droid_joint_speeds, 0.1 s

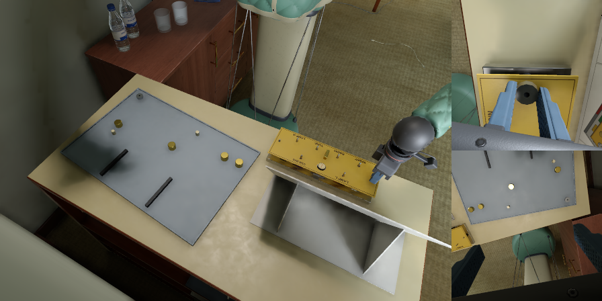R joints 115 35 -94 100 -68 97 -114, 736 -80 1364, 0 0 -100, 0 -100 0, 110. L joints 78 89 -101 112 80 -68 107, 557 619 892, -1 0 -100, 99 -15 -1, 26. Torso joints 765. Camera 1184 457 1660, -49 -30 -82, -53 85 1

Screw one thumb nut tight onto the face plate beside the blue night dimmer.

[0.00, 0.00, 0.00, 0.00, 0.00, 0.00, 0.00, 0.00, -0.10, 0.00, 0.10, 0.01, -0.02, 0.00, -2.04, 1.00, 0.000]
